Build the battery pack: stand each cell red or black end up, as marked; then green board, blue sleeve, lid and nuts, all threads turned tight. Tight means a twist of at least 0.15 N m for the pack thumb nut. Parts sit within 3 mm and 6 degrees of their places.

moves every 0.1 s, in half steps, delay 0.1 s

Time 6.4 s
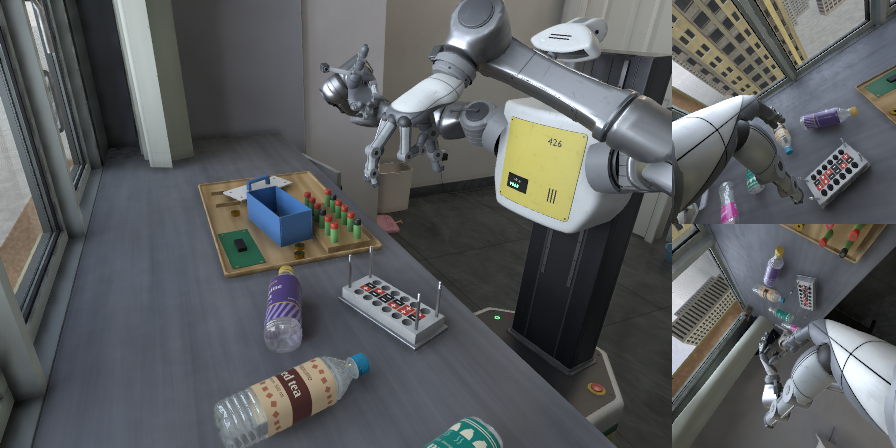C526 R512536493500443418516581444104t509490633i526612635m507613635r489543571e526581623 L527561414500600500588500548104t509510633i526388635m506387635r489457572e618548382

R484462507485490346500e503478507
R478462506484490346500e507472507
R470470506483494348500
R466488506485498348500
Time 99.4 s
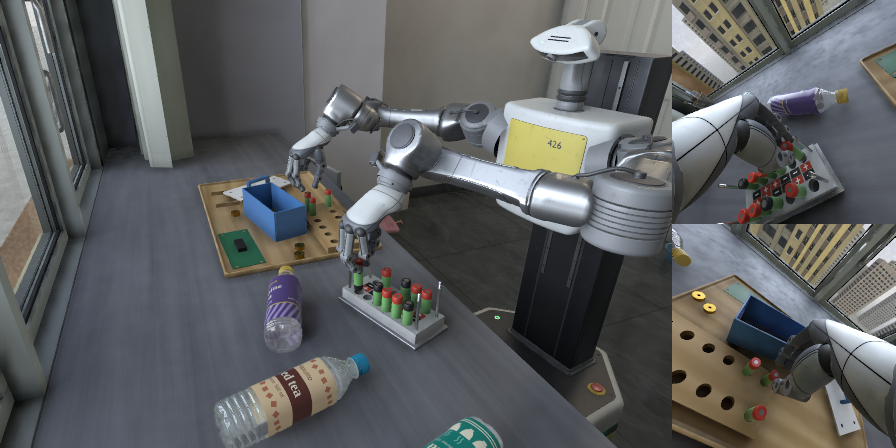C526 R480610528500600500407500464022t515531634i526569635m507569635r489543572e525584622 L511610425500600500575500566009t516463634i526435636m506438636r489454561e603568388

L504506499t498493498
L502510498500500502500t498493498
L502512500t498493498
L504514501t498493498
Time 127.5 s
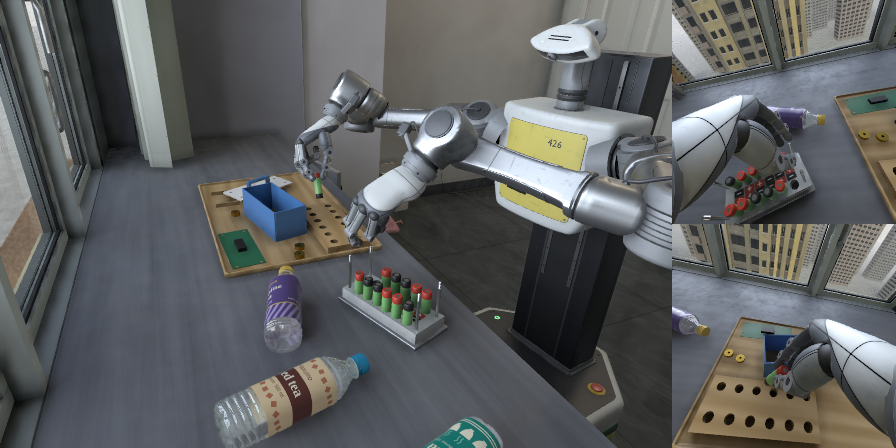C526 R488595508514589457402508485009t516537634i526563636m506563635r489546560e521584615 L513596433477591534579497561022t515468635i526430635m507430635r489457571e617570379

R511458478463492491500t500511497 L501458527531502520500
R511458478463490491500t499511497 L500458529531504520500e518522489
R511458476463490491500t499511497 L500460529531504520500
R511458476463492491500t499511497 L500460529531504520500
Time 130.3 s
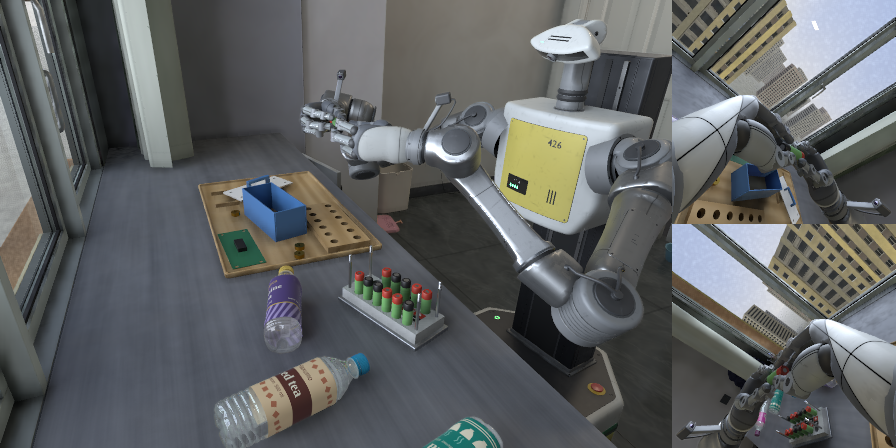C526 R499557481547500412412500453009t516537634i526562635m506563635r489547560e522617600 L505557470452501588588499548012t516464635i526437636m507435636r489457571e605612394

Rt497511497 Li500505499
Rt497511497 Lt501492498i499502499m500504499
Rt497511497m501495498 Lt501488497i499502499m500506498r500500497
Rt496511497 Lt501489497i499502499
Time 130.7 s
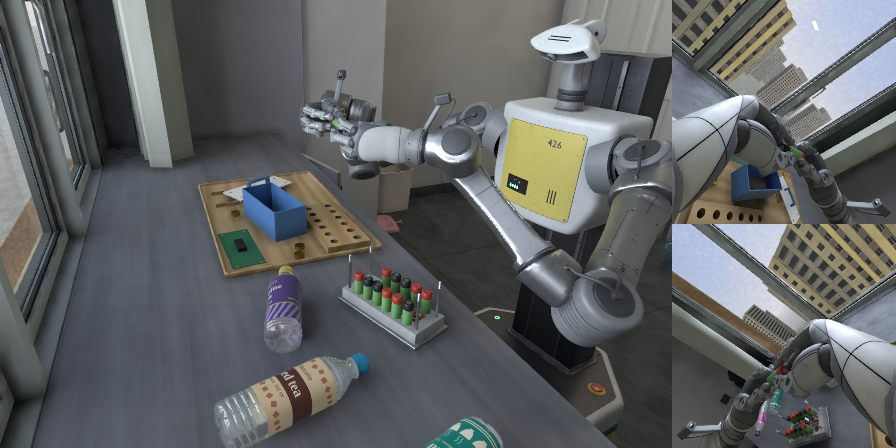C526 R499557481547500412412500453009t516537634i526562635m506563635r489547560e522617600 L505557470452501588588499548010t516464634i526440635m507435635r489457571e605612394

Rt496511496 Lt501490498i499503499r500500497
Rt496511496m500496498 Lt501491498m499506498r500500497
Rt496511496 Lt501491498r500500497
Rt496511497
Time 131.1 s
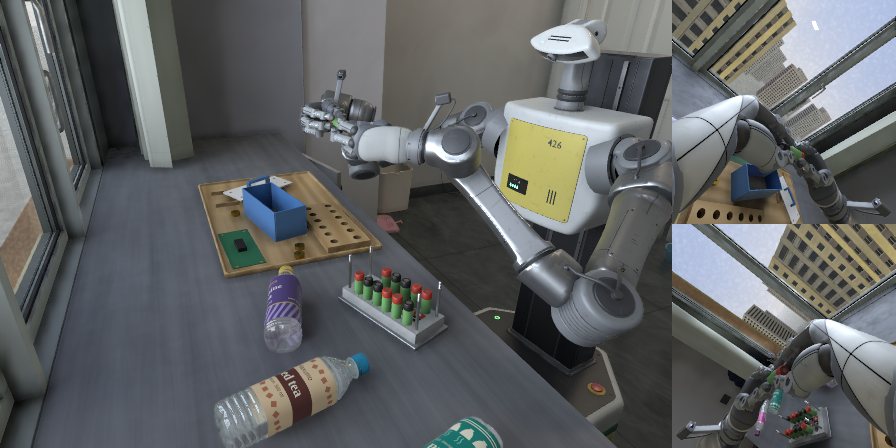C526 R499557481547500412412500453010t516537634i526562635m507564635r489547560e522617600 L505557470452501588588499548009t516463635i525440635m507434636r489457567e605612394

Rt496510497 Lt501491497r500499497
Rt498505498i499497499m500498499
R502498500t500500499i500501500m500500501 Lt500491498r500499497
Rt500499500m500501500 Lt500491498r500499498
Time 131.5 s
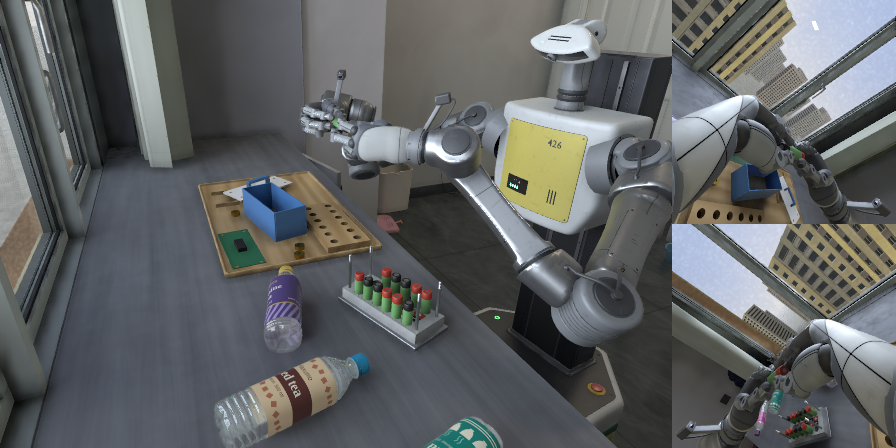C526 R499557481547500412412500453010t516536634i526562635m507564635r489547560e522617600 L505557470452501588588499548009t516462634i525440635m506435636r489456563e605612394

Ri500501500 Lt500491498
Ri500501500m500501499 Lt500491497r500499499
Rt500499500m500501500 Lt500491497r500499499
Rt499495500i500505500m500505500 Lt500491497m500507497
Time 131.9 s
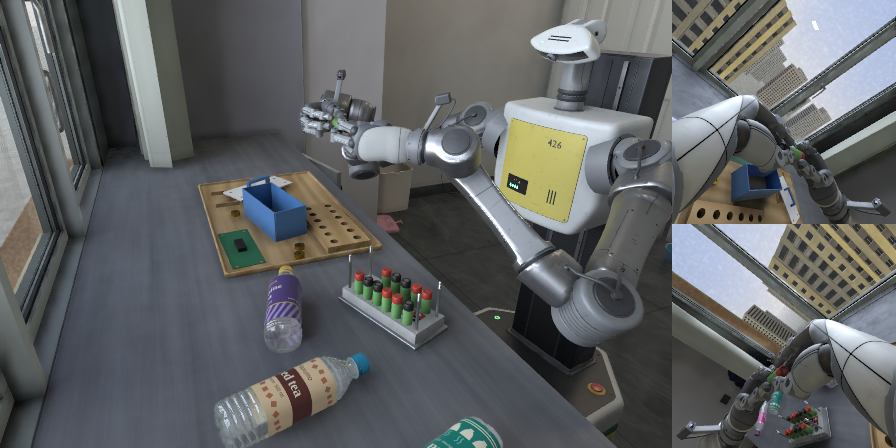C526 R499557481547500412412500453014t516535634i526564636m507566635r489547560e522617600 L505557470452501588588499548009t516462635i525440635m506434636r489454561e605612394

Rt499492500i500510500m500509500r500498505 Lt500491497i499504499
Lt500491497r500499499
Rr500499506 Lt500490497
Rt500499500r500499506 Lt500490497
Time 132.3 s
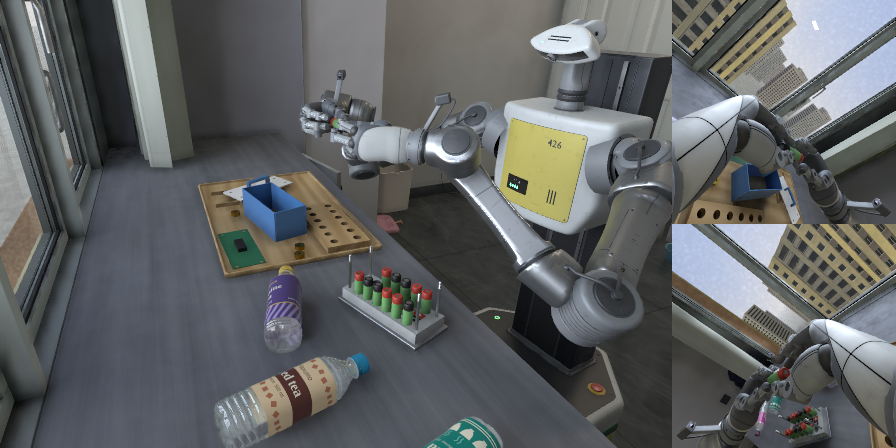C526 R499557481547500412412500453030t515528634i526573636m507574635r489545565e522617600 L505557470452501588588499548008t516462634i525440635m507435635r489453560e605612394

Rm499500500r500499505 Lt500490497
R502498500r500499504 Lt500490497
R502498502 Lt499490497
R496498511502500500500 L508500491498500500500t499490497
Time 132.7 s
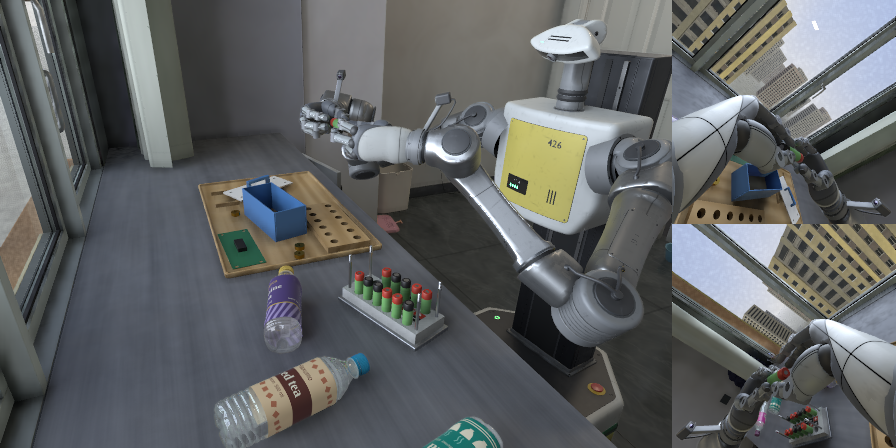C526 R498557481547500412412500453031t515527634i526574636m506575635r489544571e522617600 L505557470452501588588499548008t516462634i525440635m507435635r489453560e605612394

R487500526504500501500 L515502476493500496500t499490497
R474512528511500506500 L518506469484498489500t499490497
R465528513522500512500 L516512469475496483500t499490497
R459538500530500514500 L514516470471496480500t499490497e529412455
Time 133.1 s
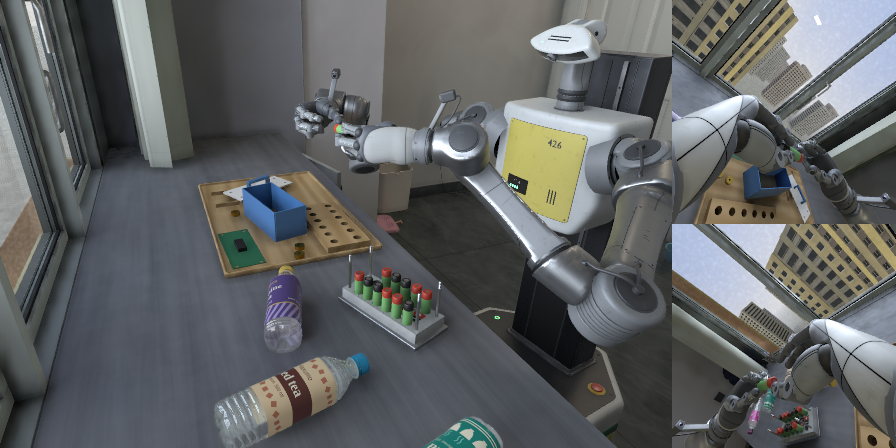C526 R494559486547506412412500453031t515527634i526574636m506575635r489544571e523614605 L507559465451510587587498549008t516462634i525441635m507435635r489453560e609608389

R458542494534502515500 L514518472469498480500t499490497
R458544494535502517500 L514516472467498479500t499490497
R458542494535502519500 L514516472467496479500t499490497
R461542492535502517500 L514516472468496477500t499490497i500503499
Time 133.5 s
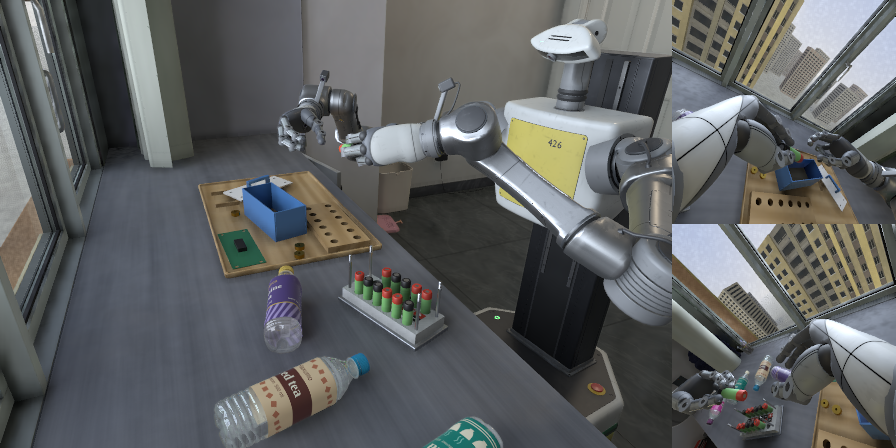C526 R484570485544532417412501453031t515527634i526574636m506575635r489544571e520604606 L510564459453537580586497552008t516462634i525441635m507435635r489453560e615590381

R461542490535504517500 L513518474468496477500t498490497
R461542490533504517500 L513518474468496477500t498490497
R461542490533502517500 L511518474467496479500t498490497
R461544490533502517500 L511518476467496479500t498490497
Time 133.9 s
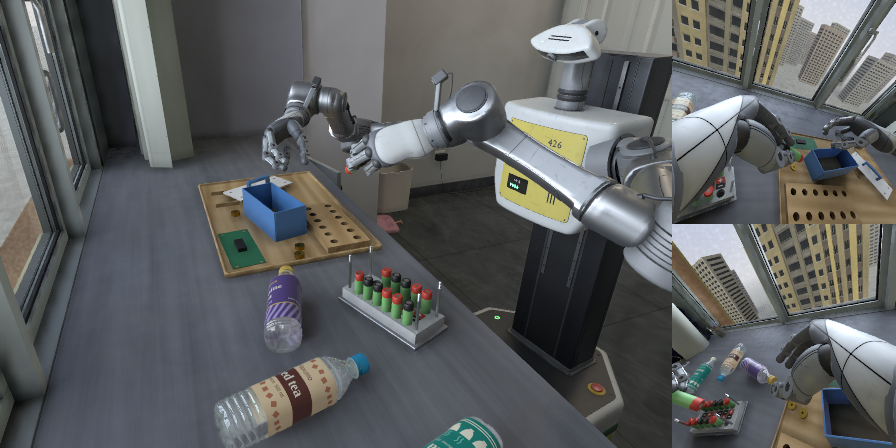C526 R475581484538557427411502455031t515527634i526574636m506575635r489544571e516597602 L512570452459561567583495555008t516462634i526441635m507435635r489453560e617576379

R461544490535502517500 L511518476469496480500t498489497
R461544490535502517500 L511518476470496478500t498489497m500507497e492446511
R462542488533502519500 L511518476468496477500t498489497e489448512
R462544488533502519500 L512518478467496479500t498489496m500508497e483462515
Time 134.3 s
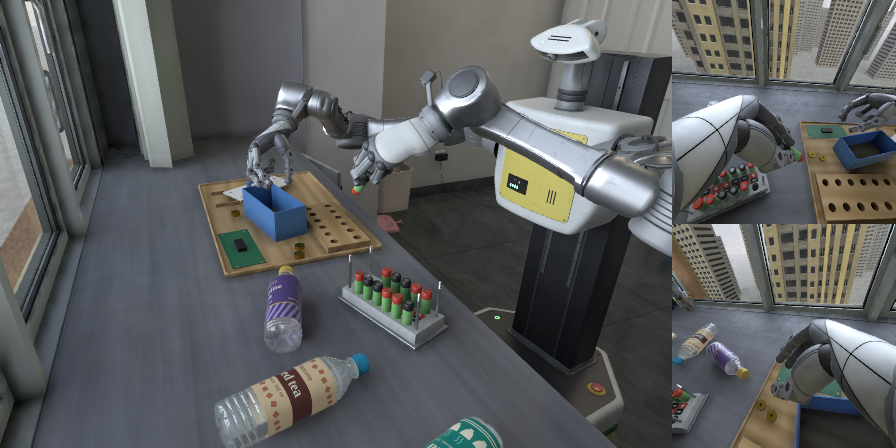C526 R466592482529578444410503456031t515527634i526574636m506575635r489544571e513591595 L514575446468580550581495559008t516462635i526441635m507435635r489453560e616565380

R462544488533502517500 L512520478469496480500t498488496e480470517
R462546488533502517500 L511522476470496478500t498488496
R463546489533502517500 L509524475468496477500t498489497
R464546487533502519500 L508530479467498479500t498489497
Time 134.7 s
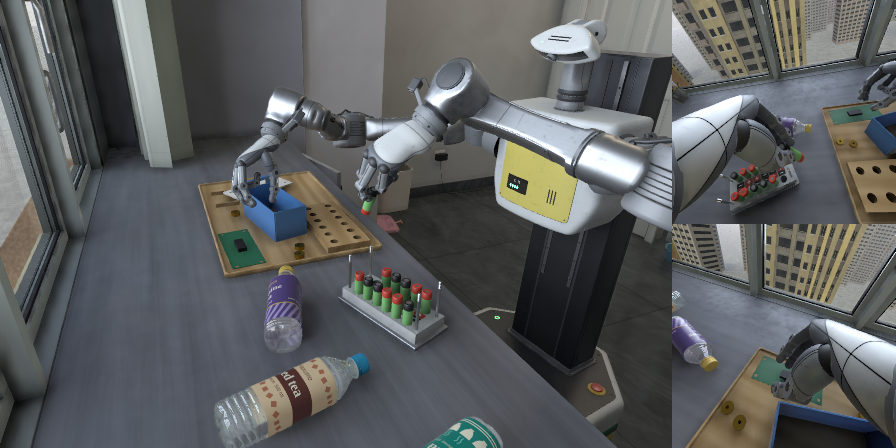C526 R455604481517593468409502458031t515527634i526574636m506575635r489544571e510587582 L517581439483595527578497562008t516462634i526441635m507434636r489453560e612555384

R462546486533502519500 L510538480469496480500t498489497
R462548486533502519500 L511552478471496480500t498489497
R462548486533502517500 L510568480473498482500t498489496
R469546490527502516500 L507578485480498486500t498489496
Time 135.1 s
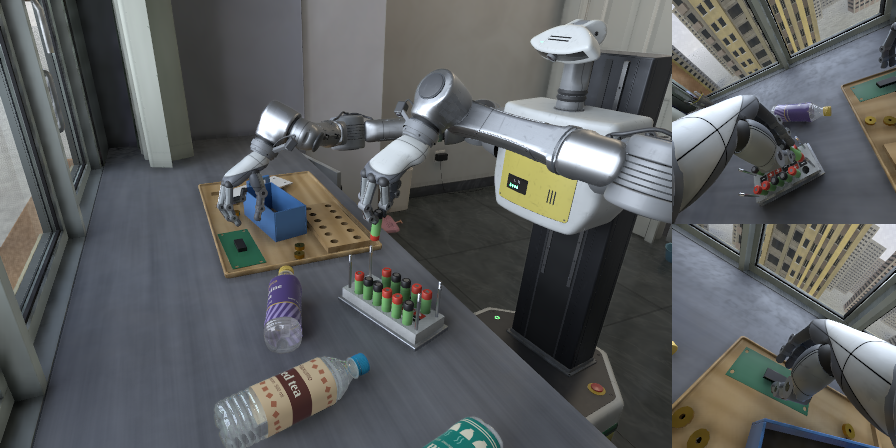C526 R447614479506599489409501459031t515527634i526574636m506575635r489544571e508586574 L519591435495600508577499564008t516462635i526441635m507434636r489453560e608554387

R483540493518502512500 L505580493489498494500t498489496e485532503
R495528497509502506500 L504568501t498489497
L502550500498500500500t498489497
R502500500 L502530500t498489497
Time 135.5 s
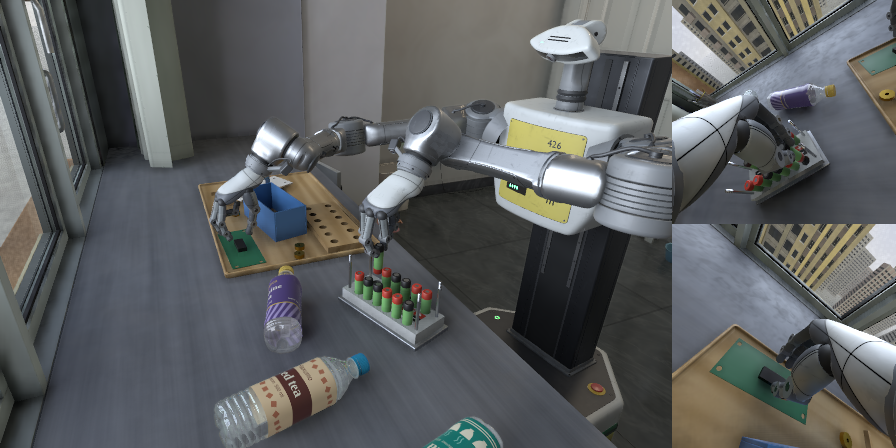C526 R443621479500600501408501460031t515527634i526574636m506575635r489544571e508588566 L520608433500600500576500565008t516462634i526441635m507434636r489453560e605561387

L502512500t498489497
Lt498489496
Lt498489496
Lt497489496
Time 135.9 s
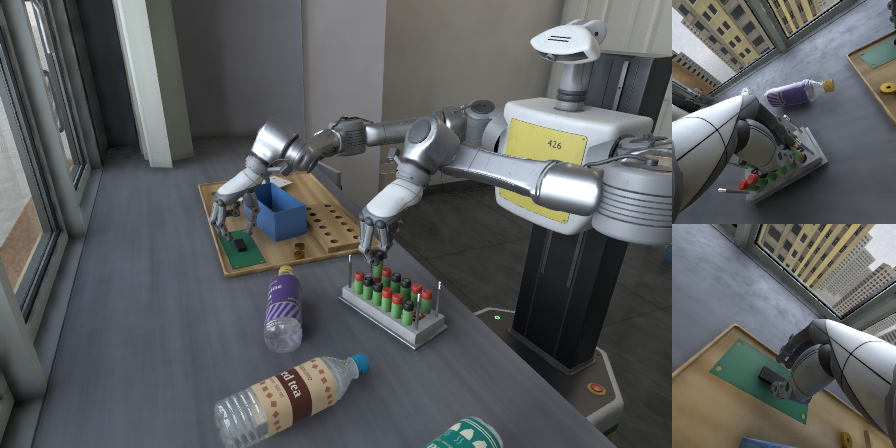C526 R443621478500600501408500460031t515527634i526574636m506575635r489544571e508588566 L520610433500600500576500565008t516462634i526441635m507434636r489453560e605562387

Lt497489497
Lt497489497
L502498502t497489497
Lt497489497
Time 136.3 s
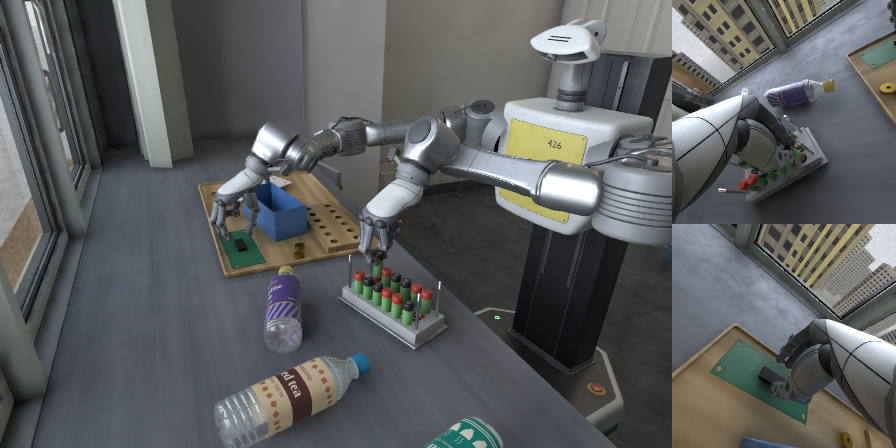C526 R443621478500600501408500460031t515527634i526574636m506575635r489544571e508588566 L520610433500600500576500565008t516462634i526441635m507435636r489453560e605562387

Lt497489496
Lt497489496
Lt497489496
L502498502t497489497
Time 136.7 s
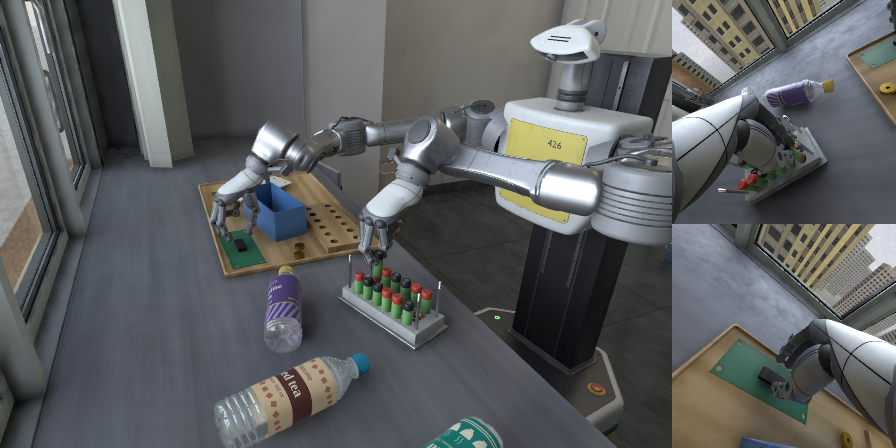C526 R443621478500600500408500460031t515527634i526574636m506575635r489544571e508588566 L520610433500600500576500565008t516462634i526441635m507434636r489453560e605562387

L499500504494500499500t497489497
L499502506491500496500t497489497
L501506506t497489496
L502508502t497489496
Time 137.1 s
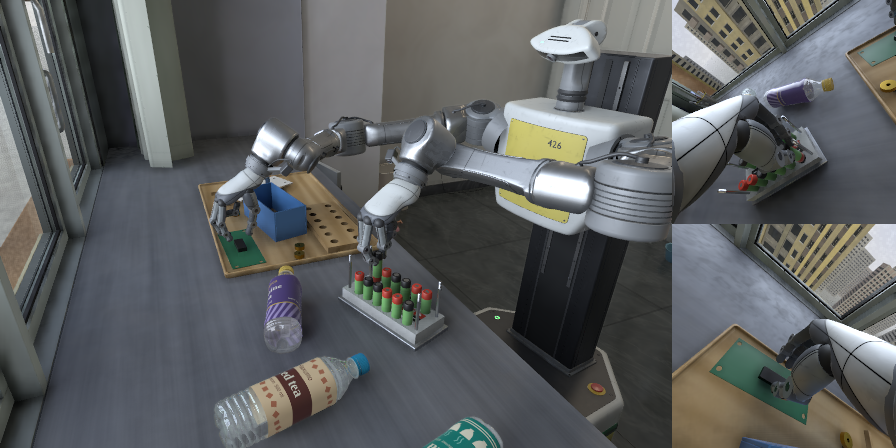C526 R443621478500600500408500460031t515527634i526574636m506575635r489544571e508588566 L519610434502600496576501565008t516462634i526441635m507435636r489453560e603562389

L502512500t497489496m499509496
L502514500t497489497
L502516500t497489497
L502516500t497489497
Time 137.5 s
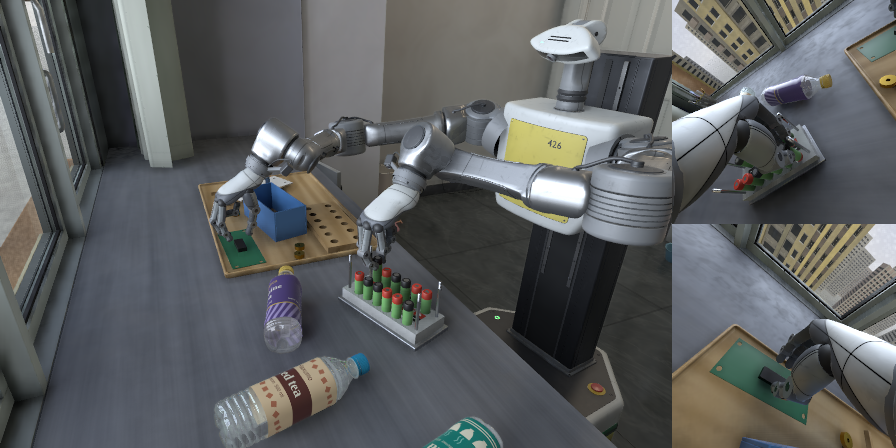C526 R443621478500600500408500460031t515527634i526574636m506575635r489544571e508588566 L519613434502600496576501565008t516462634i526441635m506435635r489453560e602564389

L502516500t497489497
L502514500t497489497
Lt497489497
Lt497489496
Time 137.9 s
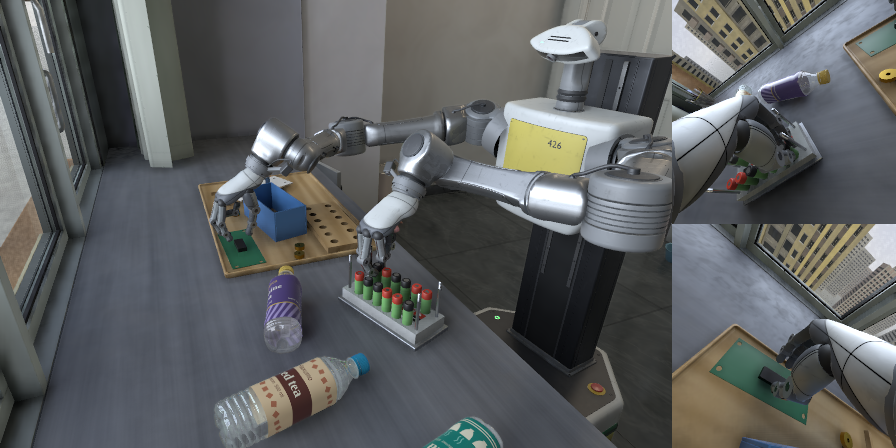C526 R443621478500600500408500460031t515527634i526574636m506575635r489544571e508588566 L519617434502600496576501565008t516462635i526441635m506435635r489453560e602566389

Lt496489496
Lt496489497
R502500500 Lt496489497
R504512501500498502500 Lt496489497
R504524501 Lt496489496
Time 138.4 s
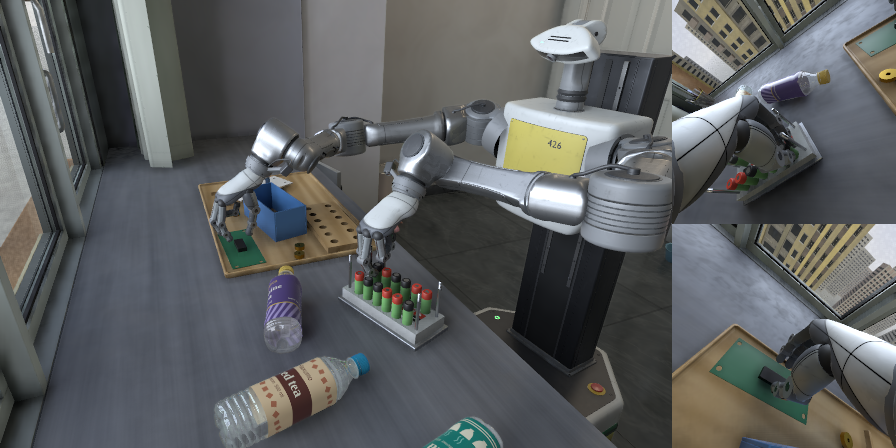C526 R443622478500600500409500460031t515527634i526574636m506575635r489544571e508589566 L519617434502600496576501565008t516462635i526441635m506435635r489453560e602566389

R504526501498500502500 Lt496489496
R504520501497500504500 Lt496489496
R504512501 Lt496489497
Lt496489497
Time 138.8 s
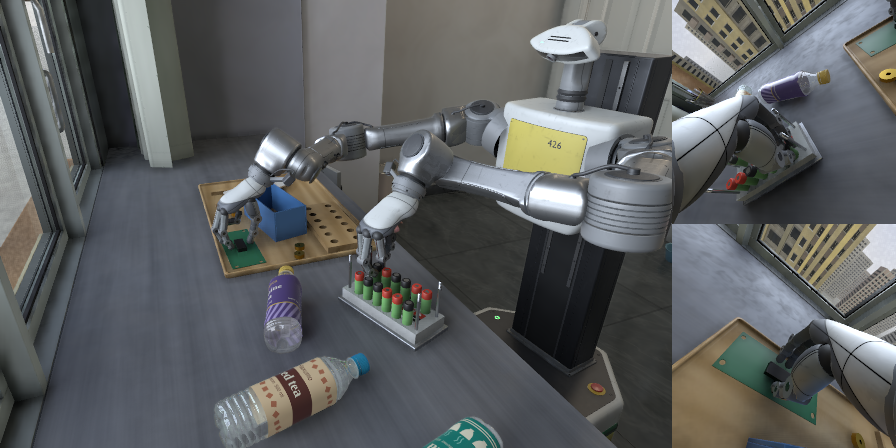C526 R443627479498600499409498459031t515527634i526574636m506575635r489544571e509592568 L519617434502600496576501565008t516462634i526441635m506435635r489453560e602566389

Lt496489497
Lt496489497
Re499492496 Lt496489497
Re496470501 Lt496489496
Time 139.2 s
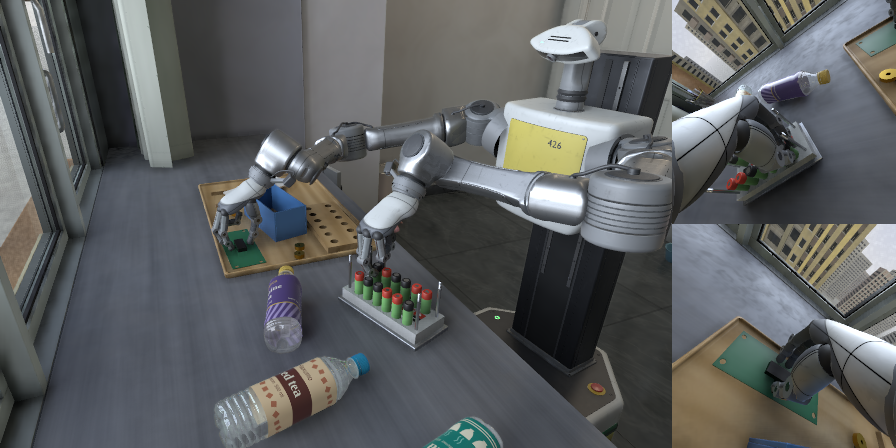C526 R443627478498600499409498459031t515527634i526574636m506575635r489544571e509592568 L519617434502600496576501565008t516462635i526441635m506435635r489453560e602566389

Re495448507 Lt496489496
R502498500e495438505 Lt496489496
Re498442502 Lt496489497
Re499442496 Lt496489497e498500502
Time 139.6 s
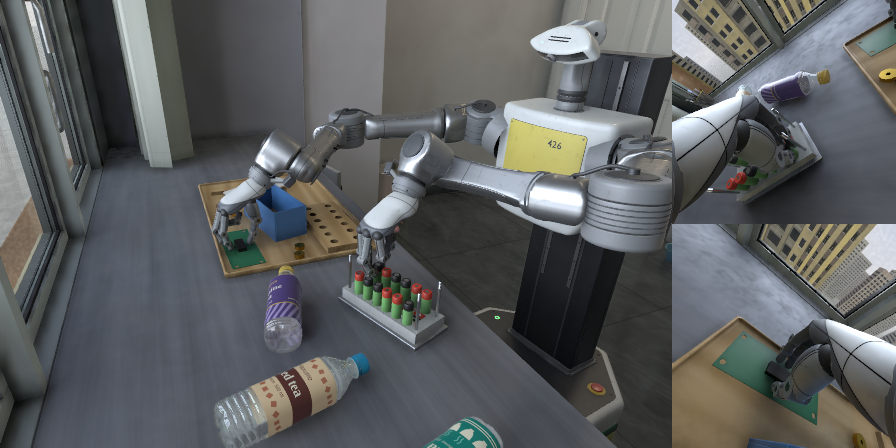C526 R443627478498600499409498459031t515527634i526574636m506575635r489544571e508582570 L519617434502600496576501565008t516462634i526441635m506435635r489453560e602566389

Re501438494 Lt496489497
Re502446490 Lt496489496m500508497
Lt496489496
Lt496489497
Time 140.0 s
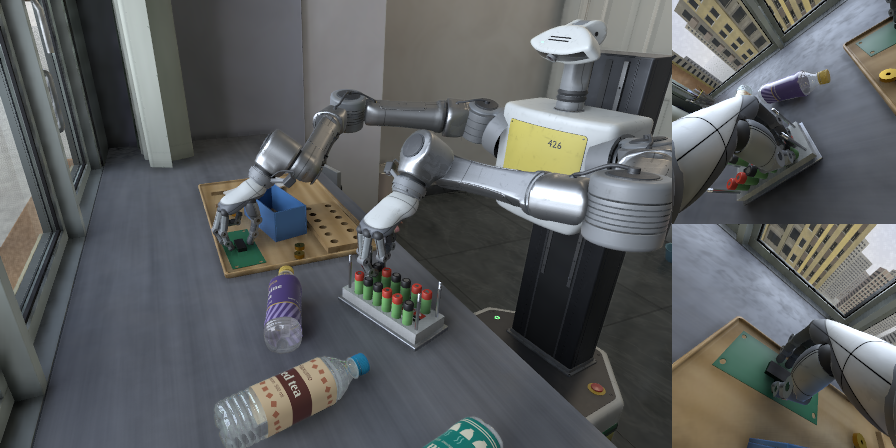C526 R443627478498600499409498460031t515527634i526574636m506575635r489544571e508569570 L519617434502600496576501565008t516462634i526441635m506435636r489453560e602566389

Lt496489497i499503499
Lt496489497
Lt496489496
Rt500502500i500497500m500498500 Lt497492497i499502499m500506497
Rt501504500i500494500m500495500 Lt499498500i500501500m500502500
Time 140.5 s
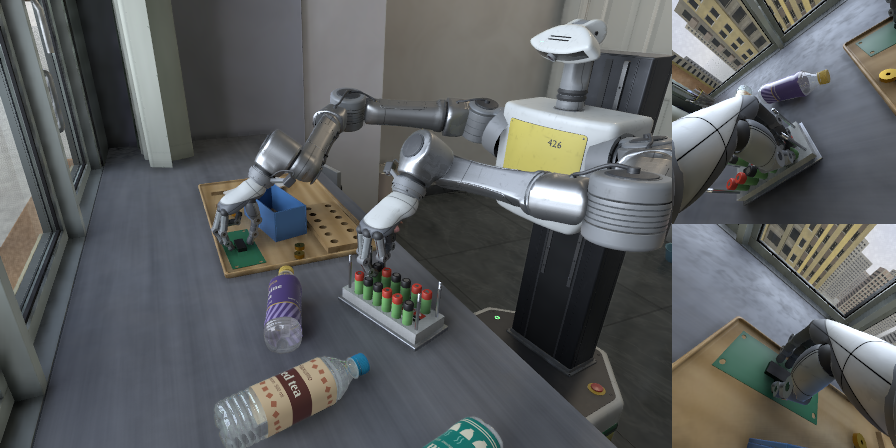C526 R443627478498600499409498459031t515527634i526574636m506575635r489544571e508568570 L519617434502600496576501565008t516462635i526441635m507435636r489453560e602566389

Rt501504500 Lt500500501i500499500m500499500
Rt501504500i500494500m500495500 Lt500501500
Rt501503500i500494500m500495500 Li500498500m500499500
Rt501503500i500494500m500495500 Lt500501499m500499500
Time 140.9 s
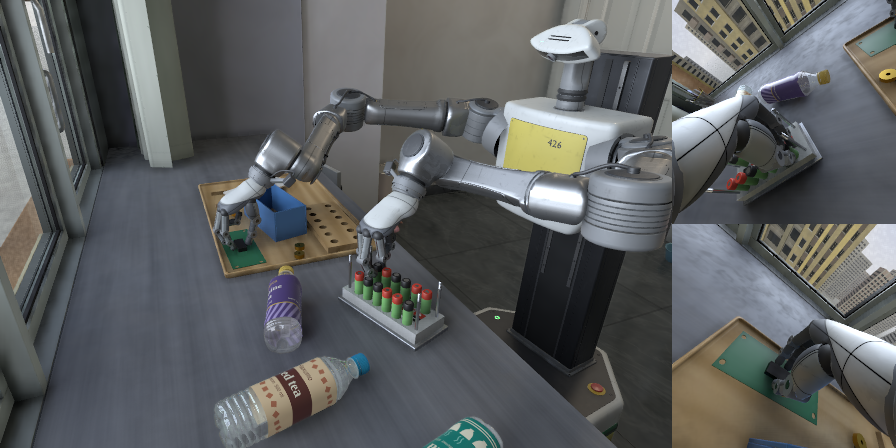C526 R443627478498600499409498459021t515532634i526568636m506569635r489544571e508568570 L519617434502600496576501565011t516464635i526441635m507433636r489453560e602566389

Rt500499500i499499499m500495500 Lt500503500i500496500m500497500
Rt500504499i499497499m500499499 Lt499506499i500491500m500493499r500502504
Rt501511497i499495498m500498498r500500498 Li500491500r500501505
Rt502516496i499492498m500496498r500500497 Lt500503500m500496500r500501506
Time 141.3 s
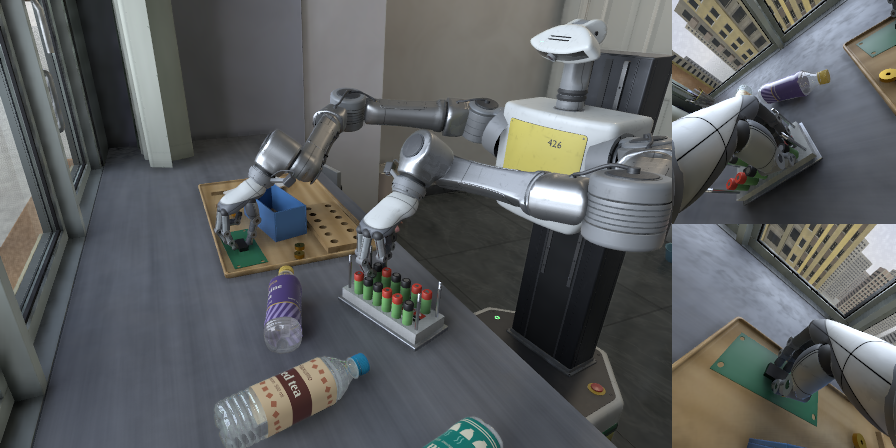C526 R443627478498600499409498459019t515531634i526565636m506566635r489544571e508568570 L519617434502600496576501565020t515468634i526434635m507429635r489454562e602566389

R502492500t501515496m500495498r500500497 Lr500501506
R502474500t501515496i498492498m500494498r500500497e500484490 Lm500497501r500501505
R502448498t501514496i498491497r500500497 Lt500499500r500502504
R507420497t501514496r500500497 L502496498m501496501
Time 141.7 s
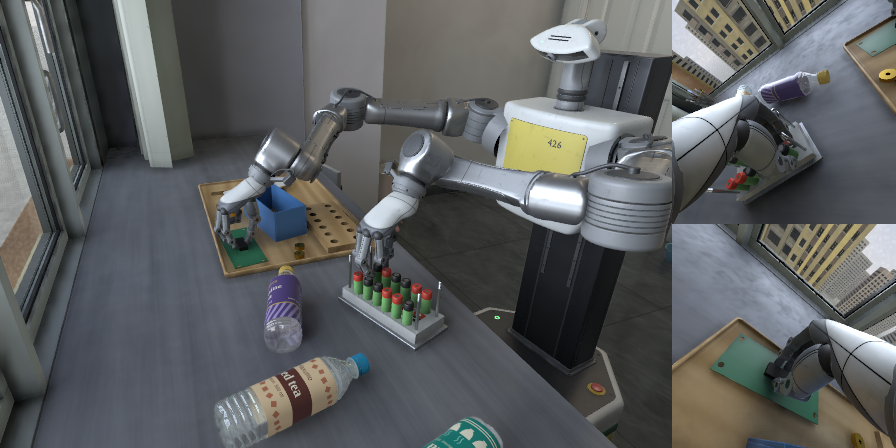C526 R443624478498600499409498459017t516533634i526565636m507566635r489544567e508565570 L519617434502600496576501565025t515470634i526430635m506429635r489456569e602566389

R516406491500498500500t501514496r500500497 L502490498
R536408474500496500500t501514496r500501497 L503472496
R559424459500494500500t501514496r500501497e507458475 L507458485500504500500m500497501
R578450444500492500500t501514496r500501497e506466469 L519456455500510500500m500501500
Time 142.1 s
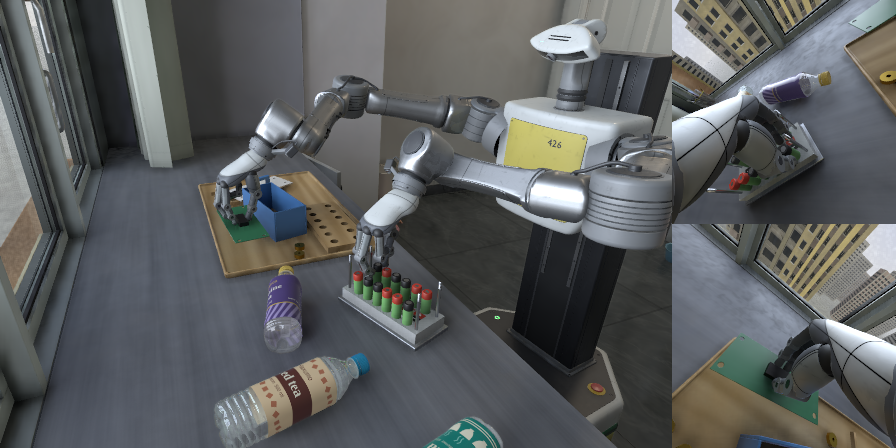C526 R446608476498600499409498458017t516533634i526565636m507566635r489544564e509558569 L519614433502600496576501565026t515469634i526430635m507425636r489457571e602564389

R588472436500492498500t501514496r500501498 L530458422500516500500m499503500
R591484432502490498500t501514496 L533462405502520500500m500504499e589484450
R593488433502490500500t501514496r500501499 L534464401502520500500e592486455
R592488435500490500500t501514496 L536462401502520500500m500502500e593488461
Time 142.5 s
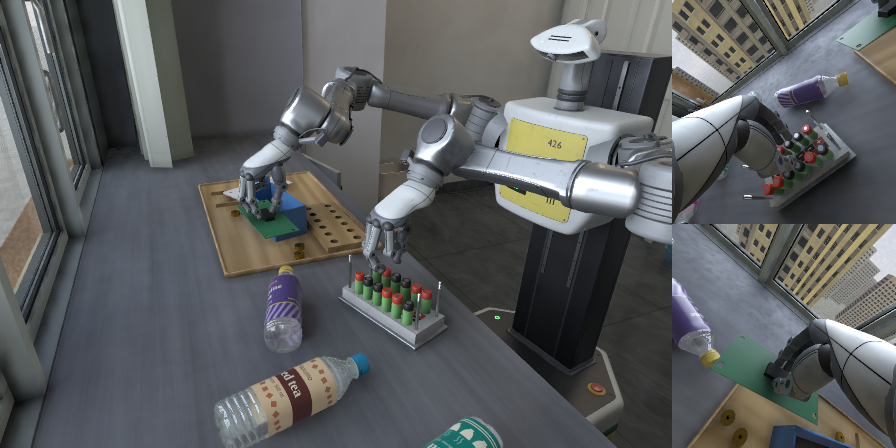C526 R466601461498600500412498452017t516533634i526565636m507566635r489546561e511552561 L525605417501600496584501555024t515469634i526430635m507428635r489457571e621559378

R590488434500490498500t501514496i499492498 L536462401502522500500e590490469
R590486434500492498500t501514496 L534462401502522500500e584488476
R590488436500492500500t501514496 L533462403502520500500e573488484
R590488436500490500500t501514496 L533460403502520500500e565488488
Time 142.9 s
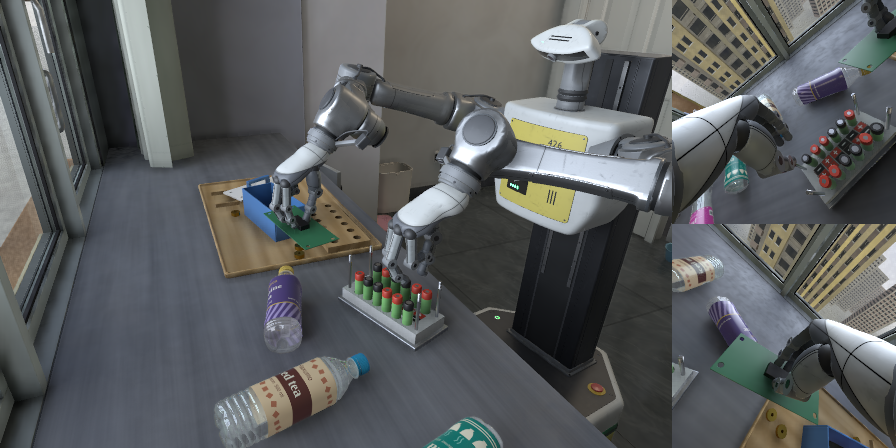C526 R485598447499600500416499446017t516533634i526565636m507566635r489546560e513549550 L532597395501600498591500541023t515469634i526430635m507429636r489457571e640556373

R590488436498490498500t501514496 L533462403500520500500e561490492
R590486436498490498500t501514496 L533462403500520500500
R588488438500490498500t501514496 L533462403500520500500
R588488436500492500500t501514496 L533462403502522500500
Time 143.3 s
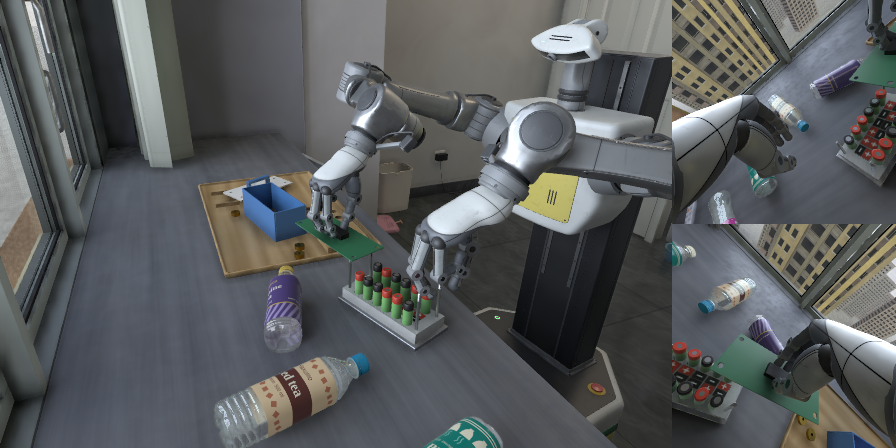C526 R502597434499600499419499441017t516533634i526565636m507566635r489546560e516548540 L538590376501600498596500528023t515469634i526430635m507429636r489457571e650554372

R588490438500492500500t501514496e532490431 L533462405500522500500
R580496444500492500500t501514496e531494437 L533462405500520500500
R566506456498492500500t501514496e525502448 L533460405500520500500
R538520475t501514496 L530462410500520500500
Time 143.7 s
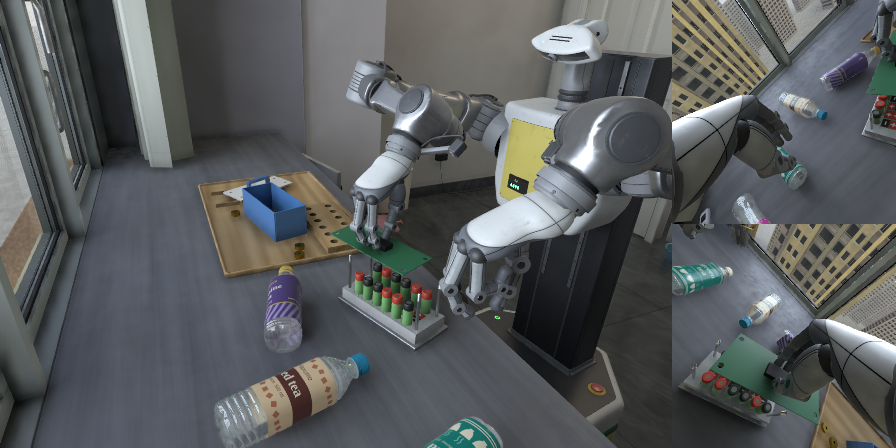C526 R521595421499600500423499436017t516533634i526565636m507566635r489546560e522546526 L545583355500600500599500513023t515469634i526430635m507429636r489457571e655553371

R511528494t501514496 L526468421500518500500
R502520502t501514496 L523474437498514500500
Rt501514496 L517480454498510500500
Rt501514496 L511486476
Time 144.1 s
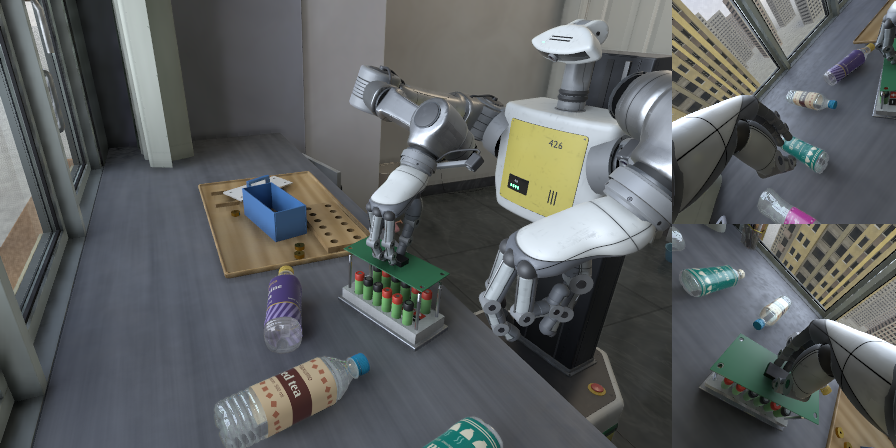C526 R525601417499600499424499435017t516533634i526565636m507566635r489546560e523548522 L551576336500600501600500499023t515469634i526430635m507429636r489457571e650552372

Rt501514496
R499496504t501514496
Rt501514496
Rt501514496 L501498504
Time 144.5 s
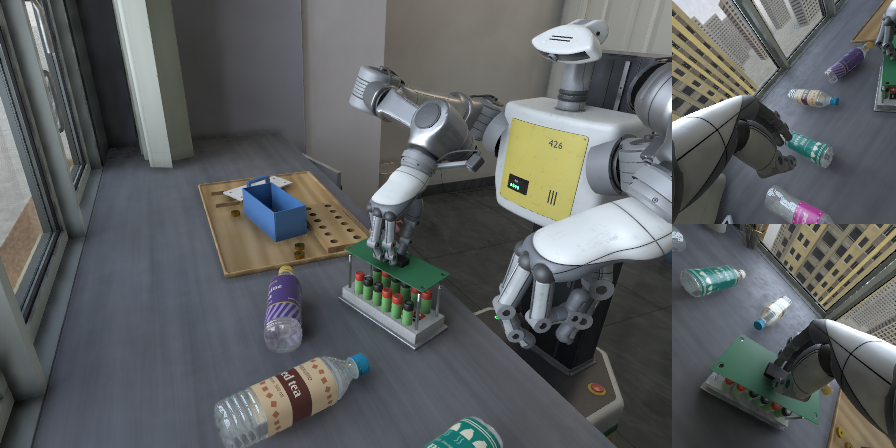C526 R525600417499600499424499435017t516533634i526565636m507566635r489546560e523548522 L552575334500600501600500498023t515469634i526430635m507429636r489457571e649552372

Rt501514496
R499498504t501514496
R499498506t501514496
Rt501514496
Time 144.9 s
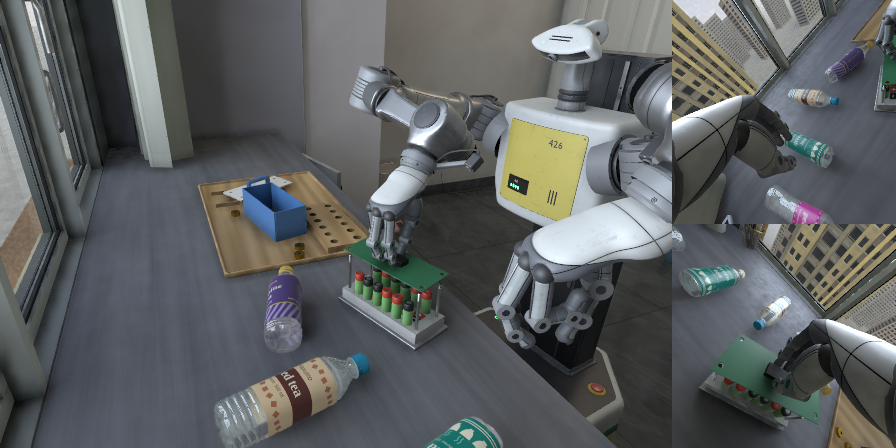C526 R525600417499600499424499435017t516533634i526565636m507566635r489546560e523548523 L552575334500600500600500498023t515469634i526430635m507429636r489457571e649552372

Rt501514496
Rt501514496
Rt501514496
R502502500500502502500t501514496
R502508498495506503500t501514496
R502510500493506503500t501514496
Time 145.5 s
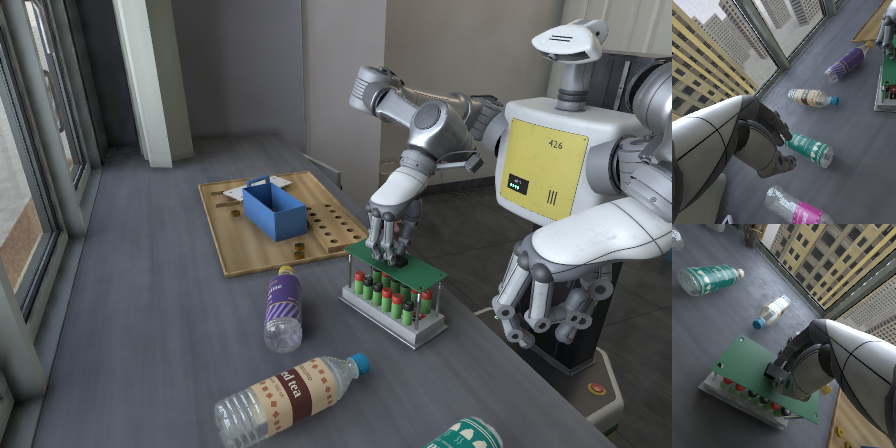C526 R525601417499600499424498436017t516533634i526565636m507566635r489546560e523548523 L552575334500600500600500498023t515469634i526430635m507429636r489457571e649552372

R500504502t501514496
Rt501514496
Rt500514496
Rt500514496
Rt500514496
Rt500514496
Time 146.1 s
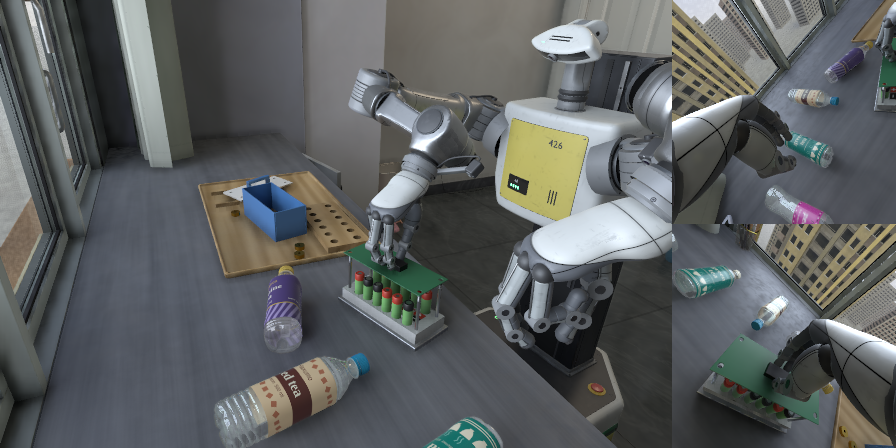C526 R525602417498600496422496437017t516533634i526565636m507566635r489546560e523550522 L552575334500600500600500498023t515469634i526430635m507429636r489457571e649552372

R501500504500502498500t500514496
R501502504t500514496
R502504502t500514496
R502506502t500514496
R500506502t500514496
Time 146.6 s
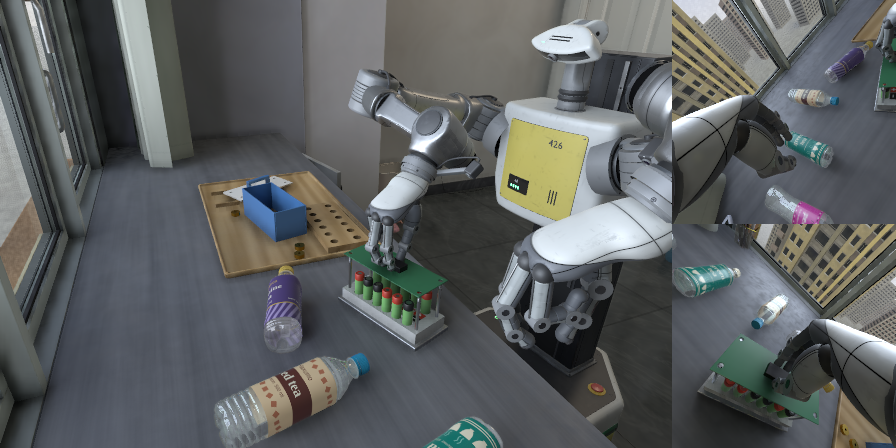C526 R525603417499600497422497438017t516533634i526565636m507566635r489546560e523550522 L552575334500600500600500498023t515469634i526430635m507429636r489457571e649552372

Rt500514496
Rt500514496
R501496504t500514496
Rt500514496
R502502502t500514496
R502512502t500514496
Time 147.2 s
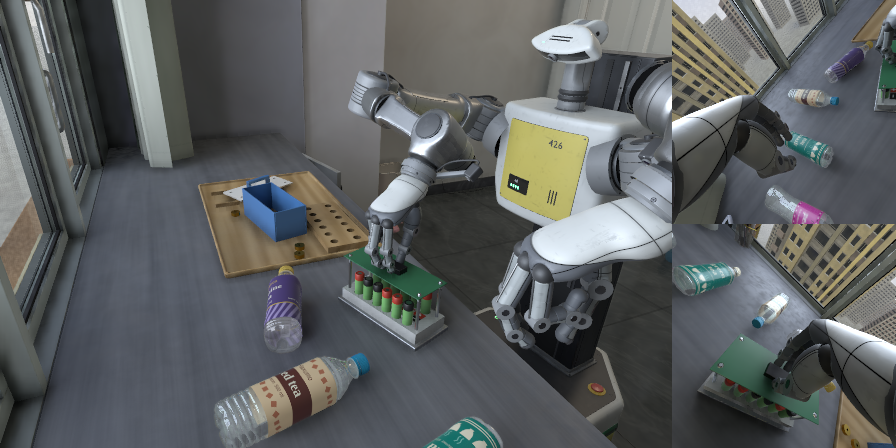C526 R525604417499600497422497438017t516533634i526565636m507566635r489546560e522551522 L552575334500600500600500498023t515469634i526430635m507429636r489457571e649552372

R502520502t500514496
R499522504t500514496
R501518504t500514496
R502516502t500514496
